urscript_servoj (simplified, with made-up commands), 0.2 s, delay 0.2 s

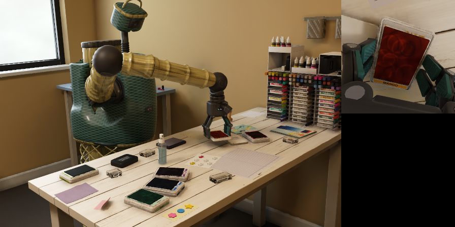R joints 120 37 61 110 -70 -74 101, 682 -99 50, -1 0 -100, -59 -81 0, 83. Torso joints 412. Base. Camera 1506 -1471 542, -60 76 -24, 79 61 -3
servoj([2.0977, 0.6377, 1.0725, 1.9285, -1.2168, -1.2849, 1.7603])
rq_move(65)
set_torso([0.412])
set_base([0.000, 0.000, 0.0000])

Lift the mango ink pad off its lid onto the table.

servoj([2.0802, 0.6945, 1.0311, 1.9833, -1.2711, -1.2581, 1.7595])
rq_move(87)
set_torso([0.413])
